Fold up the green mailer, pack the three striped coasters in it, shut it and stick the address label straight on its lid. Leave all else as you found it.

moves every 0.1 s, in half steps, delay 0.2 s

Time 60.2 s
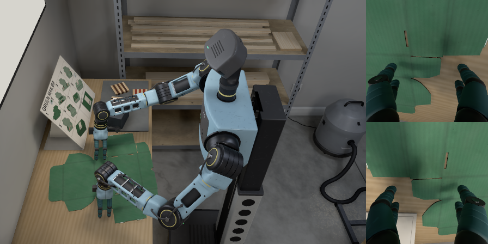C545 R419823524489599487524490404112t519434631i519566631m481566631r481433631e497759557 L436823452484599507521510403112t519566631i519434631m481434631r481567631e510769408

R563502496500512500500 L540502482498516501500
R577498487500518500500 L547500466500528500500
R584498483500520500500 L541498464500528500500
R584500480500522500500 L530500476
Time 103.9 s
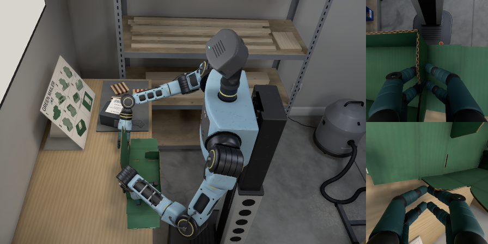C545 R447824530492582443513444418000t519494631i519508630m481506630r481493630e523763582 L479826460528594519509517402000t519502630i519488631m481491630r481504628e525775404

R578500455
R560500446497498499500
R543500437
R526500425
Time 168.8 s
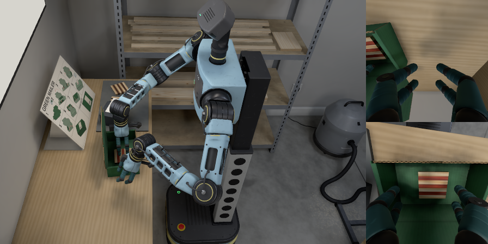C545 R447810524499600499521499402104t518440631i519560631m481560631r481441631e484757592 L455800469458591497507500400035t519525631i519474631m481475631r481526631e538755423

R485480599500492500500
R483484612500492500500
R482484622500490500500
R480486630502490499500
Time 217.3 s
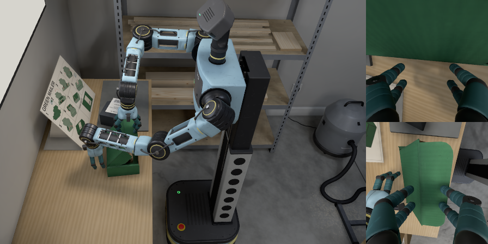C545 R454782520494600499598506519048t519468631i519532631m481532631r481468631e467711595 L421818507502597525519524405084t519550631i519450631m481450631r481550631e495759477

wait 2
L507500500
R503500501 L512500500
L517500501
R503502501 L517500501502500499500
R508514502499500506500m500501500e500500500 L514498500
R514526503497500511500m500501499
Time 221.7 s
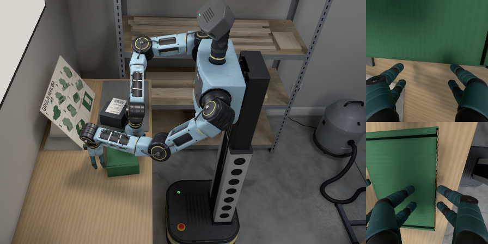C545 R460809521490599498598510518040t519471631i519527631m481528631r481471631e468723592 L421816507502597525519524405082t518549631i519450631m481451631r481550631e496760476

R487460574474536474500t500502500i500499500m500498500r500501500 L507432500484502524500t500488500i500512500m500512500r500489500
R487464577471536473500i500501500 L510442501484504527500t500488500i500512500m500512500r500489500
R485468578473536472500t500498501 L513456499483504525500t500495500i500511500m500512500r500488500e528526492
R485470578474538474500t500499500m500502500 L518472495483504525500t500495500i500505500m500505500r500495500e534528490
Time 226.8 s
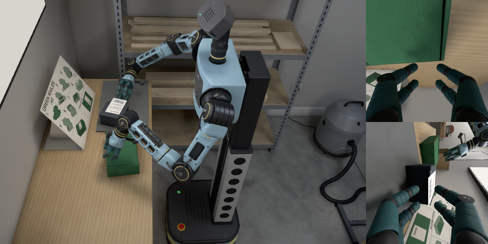C545 R436810605478526406494403475027t519478631i519521631m481521631r481479631e508749645 L436800500458591496508500400035t518526631i519475631m481475631r481525631e520775462

R495498470t500499501i500501501m500501501r500499501
hold
Rt500497501
R502498496t500505500i500496500m500496500r500504500
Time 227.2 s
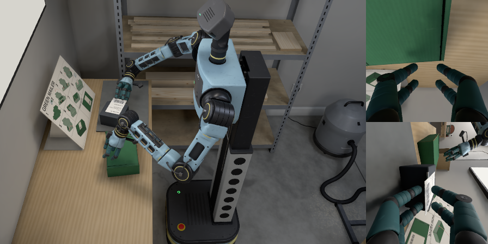C545 R434810599478526406494404474017t519483630i519516630m481516630r481484630e509751644 L436800500458591496508500400035t518526631i519475631m481475631r481525631e520775462

Ri500495500m500495500r500505500
Rt500505500i500495500m500495500r500505500
Rt500505500i500495500m500496500r500505500
Rt500505500i500495500m500495500r500505500
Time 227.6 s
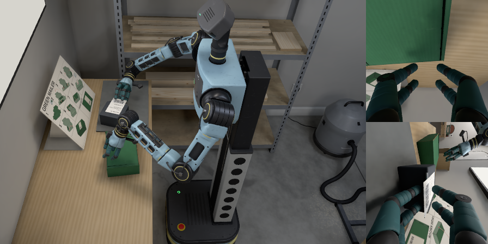C545 R434810598478526406494404475016t519484631i519516631m481517631r481484631e509751644 L436800500458591496508500400035t518526631i519475631m481475631r481525631e520775462

Rt500505500i500495500m500495500r500505500
Rt500505500i500495500m500495500r500505500
Rt500505500i500495500m500495500r500505500
Rt500505500i500495500m500495500r500505500
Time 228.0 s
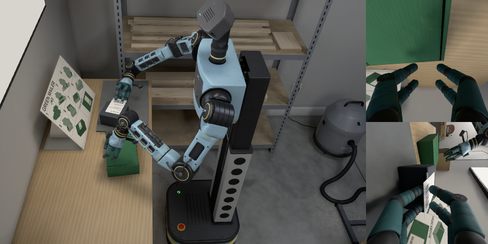C545 R434810598478526406494404474005t519490631i519511631m481511631r481489631e509751644 L436800500458591496508500400035t518526631i519475631m481475631r481525631e520775462

Rt500501500i500499500m500499500r500501500
Rt500503498i500494497m500495497r500505497
Rt500505497i500491495m500492496r500508496
Ri500492496
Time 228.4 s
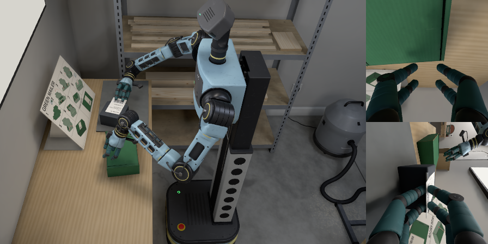C545 R434810599478526406494404475000t519493632i519508632m481508632r481493632e509751644 L436800500458591496508500400035t518526631i519475631m481475631r481525631e520775462

Rm500493497r500507497
hold
hold
hold
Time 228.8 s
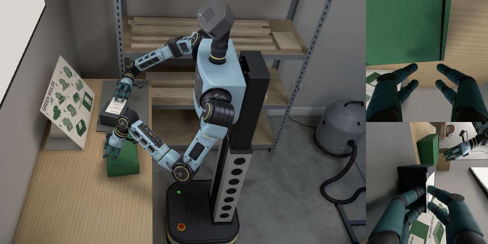C545 R434810598478526406494403475000t519494631i519507631m481507631r481494631e509751644 L436800499458591496508500400035t518526631i519475631m481475631r481525631e520775462

hold
L502498499e481482467
Le464462435
L502498499e447442413
Le442428409
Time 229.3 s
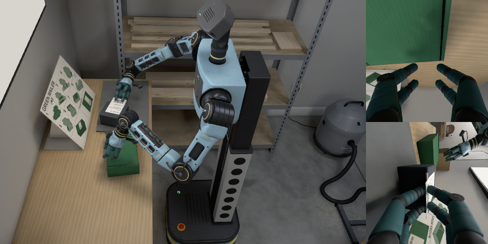C545 R434810598478526406494403475000t519494631i519507631m481507631r481494631e509751644 L436800500458591497508500400035t518526631i519475631m481475631r481525631e520774461

Le440418415
Le440412424
L504500495e451422441
Le468446464
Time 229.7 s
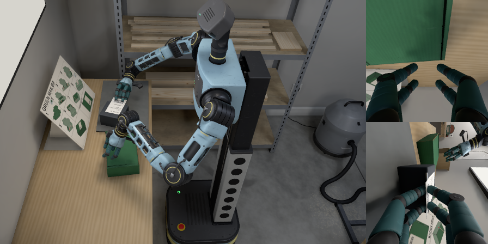C545 R434810598478526406494403475000t519494631i519507631m481507631r481494631e509751644 L436800500457590496508500400035t518526631i519475631m481475631r481525631e511765448

L504500495
hold
hold
hold
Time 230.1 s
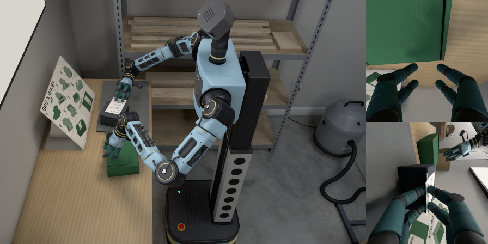C545 R434810598478526406494403475000t519494631i519507631m481507631r481494631e509751644 L436800500457590496509500400035t518526631i519475631m481475631r481525631e505755440

R504490500 L510498494502498485500
R504478500 L516498488504496469500
R503458501e518488517 L522498482506494454500
R504440502e525484525 L525498480507492448500
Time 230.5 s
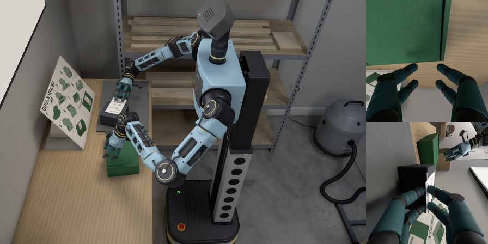C545 R434810598478526406494404475000t519494631i519507631m481507631r481494631e509751644 L436800499459591496509500400035t518526631i519475631m481475631r481525631e505755440

R502430503504500500500e527478528 L527498479506492446500
R504430502510500496500e526470531 L525498480506492446500
R503436501523500495500e524458534 L525500480506492446500
R503444501535500492500 L523500481507492451500
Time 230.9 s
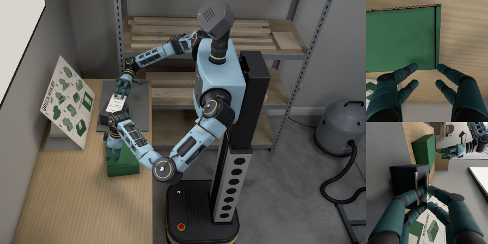C545 R434802599478527406493404474000t519494630i519507631m481507631r481494630e513749648 L440800497483599499513501401035t518526631i519475631m481475631r481525631e502753442

R503448501546500490500 L519498486505494464500
R503450501549500488500
R504452502549500488500
R504454500547500489500
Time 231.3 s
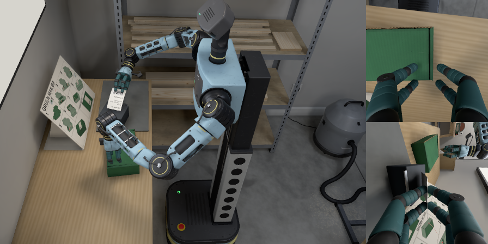C545 R434794599479542412490409459000t519494630i519507631m481507631r481494630e516740654 L444800494510599502517500401035t518526631i519475631m481475631r481525631e499752445

R511458479535510492500
R516464454520520494500
R526466425510534496500
R533470406503542498500
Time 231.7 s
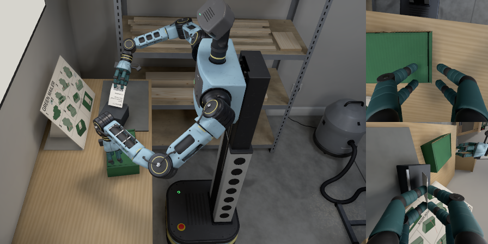C545 R434787599482564426484423438000t519494630i519507631m481507631r481494630e516730658 L445800493514599502517500402035t518526631i519475631m481475631r481525631e498752446

R539478393500548500500
R542486383498550501500
R544496378497552502500
R543502376497552502500
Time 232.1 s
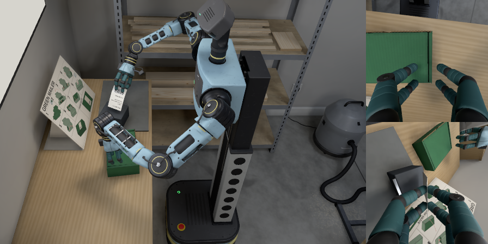C545 R438783587469569434470427438000t519494630i519507631m481507631r481494630e519724660 L445800493514599502517500402035t518526631i519475631m481475631r481525631e498752446

R540508376497552502500 L502500499
R535510379498554504500
R533510383498556504500
R533510383498558504500
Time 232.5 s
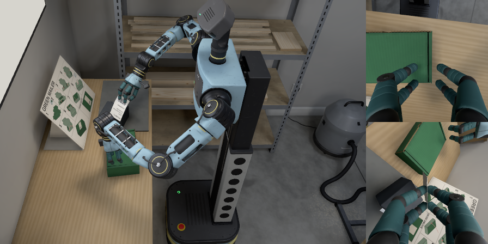C545 R445784568453569445455428448000t519494630i519507631m481507631r481494630e517731658 L445800493514599502517500402035t518526631i519475631m481475631r481525631e498752446

R533506383498558504500e471656360
R537504382499556503500
R537500382501556502500
R538498384500554500500
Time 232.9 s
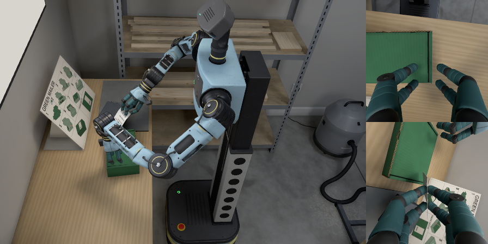C545 R449787550438568460443426464000t519494630i519507631m481507631r481494630e513756642 L445800493514599502517500402035t518526631i519475631m481475631r481525631e498752446

R536496395500546500500
R530496413500538500500
R521496444501524502500
R512498471
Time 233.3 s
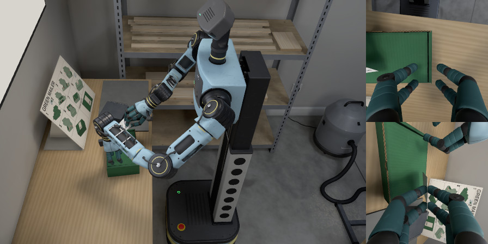C545 R454787533429568479435426481000t519494630i519507631m481507631r481494630e510773615 L445800493514599502517500402035t518526631i519475631m481475631r481525631e498752446

hold
hold
hold
hold
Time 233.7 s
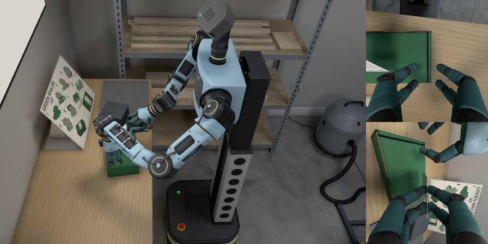C545 R457786526427567487434426488000t519494630i519507631m481507631r481494630e510775603 L445800493514599503517500402035t518526631i519475631m481475631r481525631e498752446

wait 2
R502500503
R502500506
hold
R502500503
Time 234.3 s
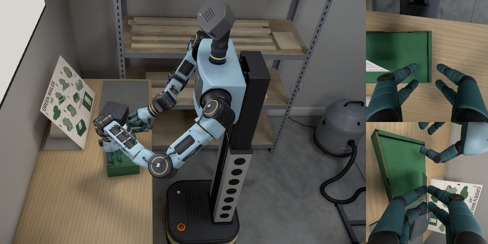C545 R457786526427567487434426488000t519494630i519507631m481507631r481494630e510775603 L445800493514599503517500402035t518526631i519475631m481475631r481525631e498752446

hold
hold
R503514501496500512500
R503528501494500525500
R504542502492500536500e517500539
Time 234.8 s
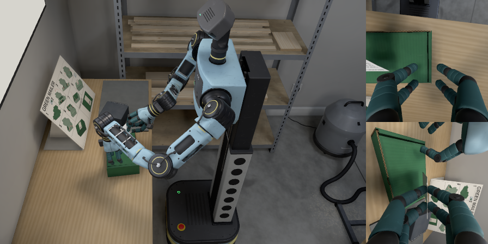C545 R457787526427567487434426488000t519494630i519507631m481507631r481494630e510775604 L445800493514599503517500402035t518526631i519475631m481475631r481525631e498752446

R506546501493498542500
R506548501492498543500
R506548498492496543500 L501500502
R506548498492496543500
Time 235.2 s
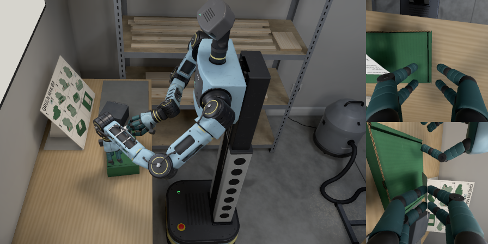C545 R457792526416552485449415491000t519494630i519507631m481507631r481494630e513776608 L445800493514599503517500402035t518526631i519475631m481475631r481525631e498752446

R507548500492496540500
R506544501
R504538500496498509500
R503530501503498489500
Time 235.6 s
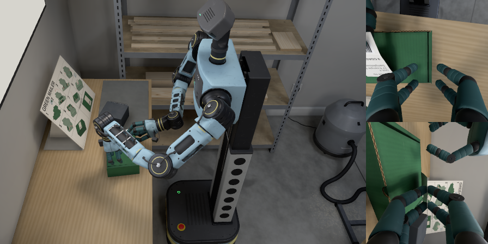C545 R457800526407531482469405494000t519494630i519507631m481507631r481494630e516776611 L445800493514599503517500402035t518526631i519475631m481475631r481525631e498752446

R500524500505500473500
R498518501507500462500e489496497
R497516499508500460500
R497516499508500457500
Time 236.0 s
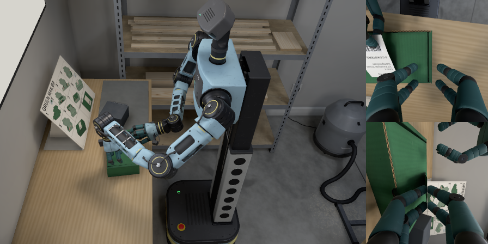C545 R457805526408536482465407493000t519494630i519507631m481507631r481494630e517776611 L445800493514599503517500402035t518526631i519475631m481475631r481525631e498752446

R499514498508498460500
R500510500507498470500
R500504500503500482500 L503498501
hold
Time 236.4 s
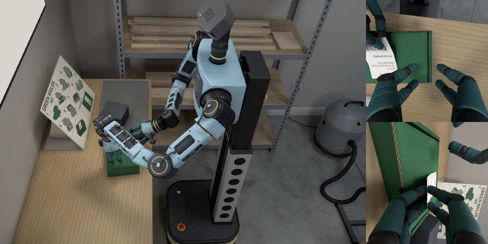C545 R456808526419556484445417489000t519494630i519507631m481507631r481494630e515776610 L445800493514599503517500402035t518526631i519475631m481475631r481525631e498752446

R503500501
hold
Rt500503499m500493497r500507497
Rt500502499i500494497m500494497r500506497 L500498504
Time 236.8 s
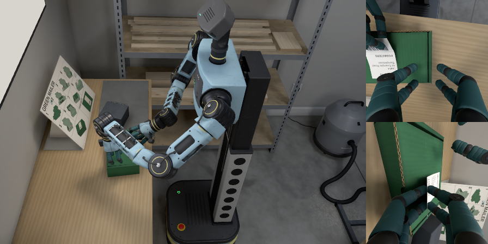C545 R456808526422560485441420489000t519494630i519507631m481507631r481494630e514776609 L445800493514599503517500402035t518526631i519475631m481475631r481525631e498752446

Rt500501500i500496498m500495498r500504498 L498500520
Ri500497499m500497499r500503499 L496500543
Rt500501500i500498499r500502499 L493504571500498500500
Rm500498499 L489508595
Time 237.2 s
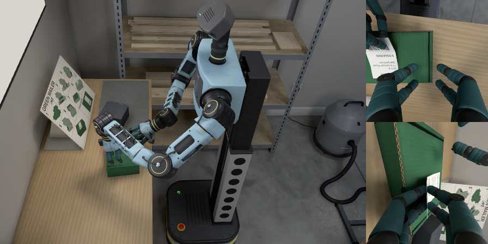C545 R457808526422560485441420489000t519494631i519507631m481507631r481494630e514776609 L445800494514599503517500402035t518526631i519475631m481475631r481525631e498752446

Ri500499500r500501499 L485514611500496500500
Rt500500499m500499499 L482520618
L483524608
L486528591
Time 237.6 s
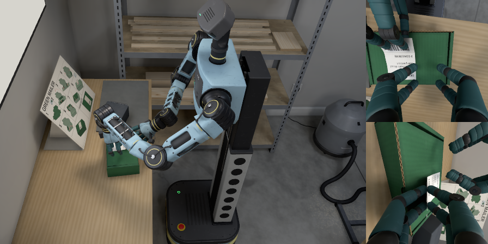C545 R457808526422560485441420489000t519494631i519508631m481507631r481493631e514776609 L442802509514599503519500402035t518526631i519475631m481475631r481525631e494752456

Rt500501500m500499500r500501500 L492532559
L497534533
L500538512
L501538502
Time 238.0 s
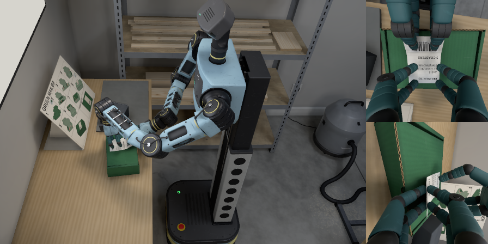C545 R457808526422560485441420489000t519493631i519507631m481508631r481493630e514776609 L440807522515599502519500402035t518526631i519475631m481475631r481525631e490752469

L502528499
hold
R497498499t500501500i500499500m500499500r500501500
Rt500499500i500501500m500501500r500499500 L502518499m500499501
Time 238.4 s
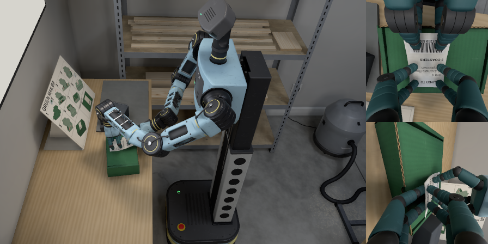C545 R457808526422560485441420489000t519493631i519508631m481508631r481493631e514776609 L440810523513599502519500402035t518526631i519475631m481475630r481526630e490752472

R494494499t500497500i500503500m500503500r500497500
Rt500494500i500506500m500506500r500494500
R494494499t500491500i500508500m500507500r500491500 Lm500498502r500499502
R494494499t500492500r500491500
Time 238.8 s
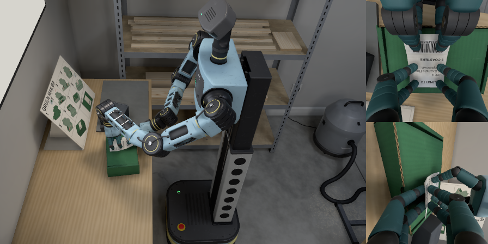C545 R457808526422560485441420489002t519491631i519509631m481509631r481491631e514776609 L440810523512599502519500402035t518526631i519475631m481475630r481526630e490753472

R494492499t500494499r500493499
Rr500495499 Lm500497502
R500494500r500497500
R504496500i500497499m500498500r500501500
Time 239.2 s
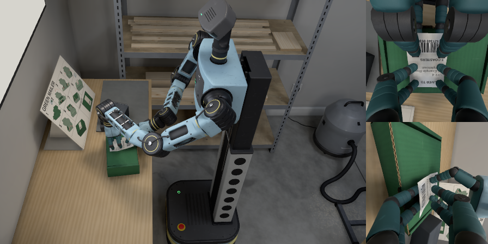C545 R456807526422560485441420489018t519482631i519516631m481515631r481482631e514776609 L440810523512599502519500402035t518526631i519475631m481476631r481526631e490753472

R508498502t500501500r500503500 Lm500496502
R510498501 Lr500498501
R511498503
R513498501t500501500 Lm500495502
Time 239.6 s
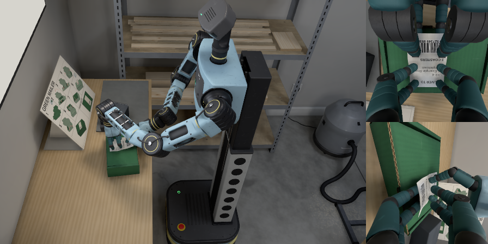C545 R456807526422560485441420489017t519481631i519514631m481514631r481482631e514776609 L440810523512599502519500402035t518526631i519475631m481476631r481526631e490753472

R515498502
R517498504t500501500
R522498505t500501500i500499500
R526496507t500502500i500502500m500502500r500501499 Lm500494501
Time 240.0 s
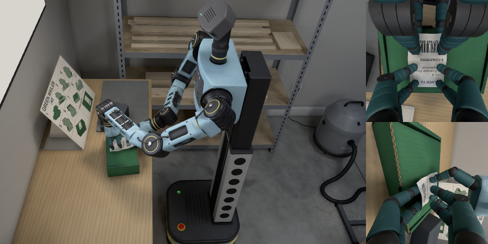C545 R457807526421560484441420489015t518482631i519514631m481514631r481483631e514776609 L440810523512599502519500402035t518526631i519475631m481476631r481526631e490753472

R528496506r500501500
R525498506m500502500
R530498507e508502509 Lm500494502
R539498509
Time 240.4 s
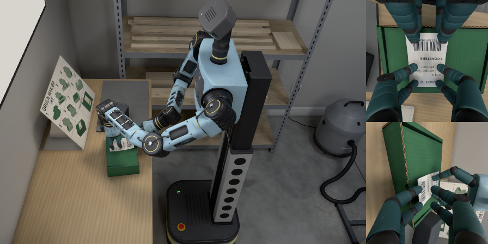C545 R461806526422560484441420489015t518484631i519515631m481515631r481484631e516776610 L440810523512599502519500402035t518526631i519475631m481475631r481526631e490753472

R546496509
R546496509
R533498508
Lr500499502
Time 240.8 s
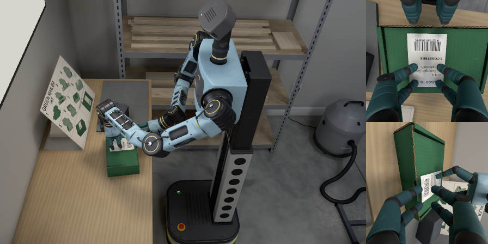C545 R467805528422560484441420489015t518484631i519515631m481516631r481484631e518776612 L440810523512599502519500402035t518526631i519475631m481475631r481526631e490753472

hold
hold
hold
Lr500499501
hold
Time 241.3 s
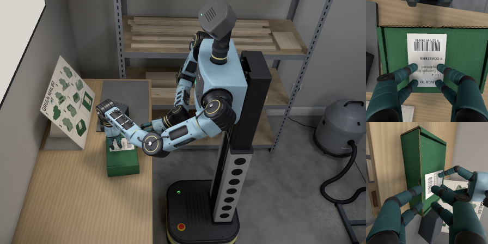C545 R470805528422560485441420489015t518484631i519515631m481516631r481484631e520777613 L440810523512599502519500402035t518526631i519475631m481475631r481525632e490753472

R496502500
R494502499 Lm500494502r500500501
hold
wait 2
R507500522501500502500 L502504499
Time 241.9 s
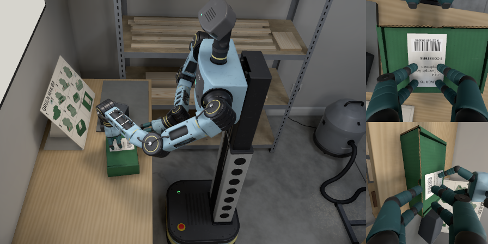C545 R470805528422560485441420489015t518484631i519515631m481516631r481484631e520777613 L440810523512599502519500402035t518526631i519475631m481475631r481525632e490753472

R513498546499500503500 L503490501501500497500t500502500i500498500m500491501r500502500
R520498580499500506500 L508490505497500511500m500491501r500503500
R518496604498502508500e518456604 L515492509494502525500i500498500m500491500
R513496626499502510500e517436621 L517502508495502527500m500500499
R504496637499502513500e514418628 L515510505m500505499
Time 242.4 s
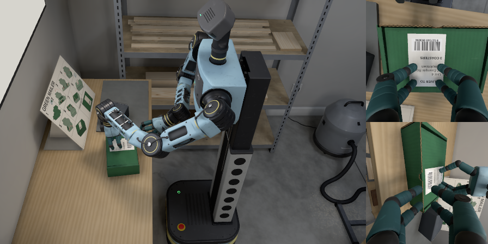C545 R471805534421559484442420489015t518484631i519515631m481516631r481484631e521775618 L439810523512599502519500402038t518527631i519474631m481469632r481526632e490753471

R491498640499500513500e513404626 L507518500
R479498636499500513500 L503522501
R475498618499500510500 L502518499
R476500593500500507500 Lr500499500
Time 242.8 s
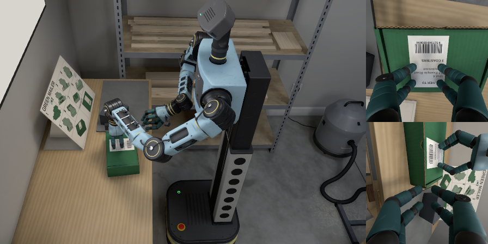C545 R472805554418555484446416490015t518484631i519515631m481516631r481484631e524764638 L441810524500600500518500402039t518528631i519473631m481470631r481528632e493755468

R482500558 Lm500501500
R490500530 L501512497r500498500
L501498497
L503484498r500497500
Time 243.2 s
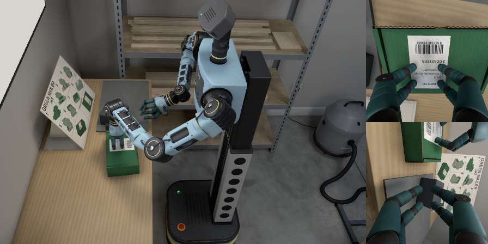C545 R468804571415551483450414491015t518484631i519515631m481516631r481484631e525751650 L441811524499600500518500402039t518528631i519473631m481472631r481529631e493756468

L519480500
L535478504
L554488506r500501500
L557500509r500501500
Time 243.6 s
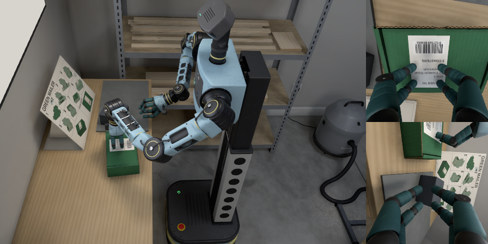C545 R467805572415551484450414491015t518484631i519515631m481516631r481484631e525749651 L441810524500600500518500402039t518528631i519473631m481472631r481527631e493756467

L544512506
L525518503
L510522501
L504522500
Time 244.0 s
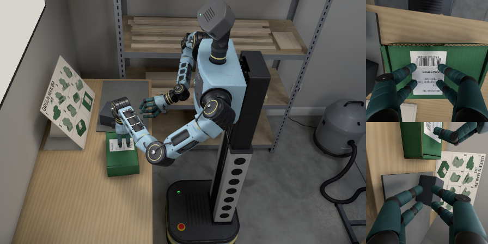C545 R468804572415551484450414491015t518484631i519515631m481516631r481484631e525749651 L449809526500600500518500402039t518528631i519473631m481472631r481527631e495758465

R502500499 L503516498
hold
hold
L503508498
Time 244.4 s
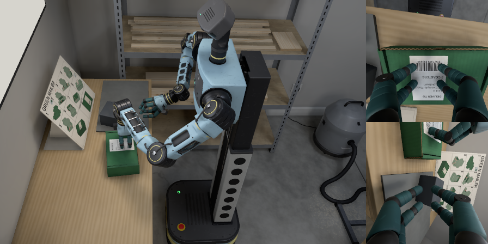C545 R468804572415551484450414491015t518484631i519515631m481516631r481484631e525749651 L450811526500600500518500402039t518528631i519473631m481473631r481528631e496759465

L503496498r500500501
L502482496
L505476485m500499501
L506476472
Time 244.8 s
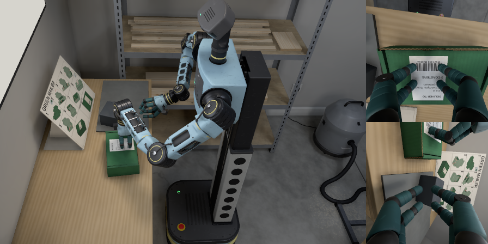C545 R467805572415551484450414491015t518484631i519515631m481516631r481484631e525750651 L450811526500600500518500402039t518528631i519473631m481472631r481528631e496759465

L510488463
L510502460m500501500
L507512470
L504518481
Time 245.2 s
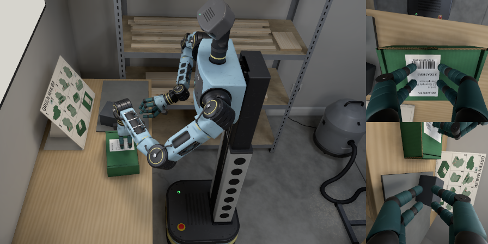C545 R468804572415551484450414491015t518484631i519515631m481516631r481484631e525749651 L451808522500600500518500402039t518528631i519473631m481471631r481528631e497759462

L502522492
L502522496
hold
L503512498
